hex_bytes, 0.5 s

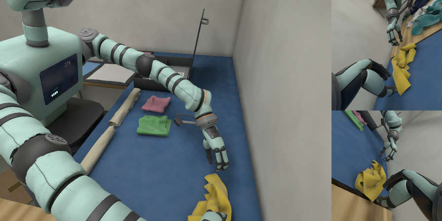R 102 469 185, 28 95 13, 52 -26 81, 26, tips 13 20 105, 18 58 106, 3 59 105. L 147 470 382, 11 96 -25, -39 28 88, 26, tips 13 -20 105, 18 -59 105, 3 -59 105. Base. Camera 527, 0 58 81, 100 0 0

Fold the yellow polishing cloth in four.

800800800800800800ABF80080080080080080080080080081781C896800800800AB4800800800800800800800800800800800800
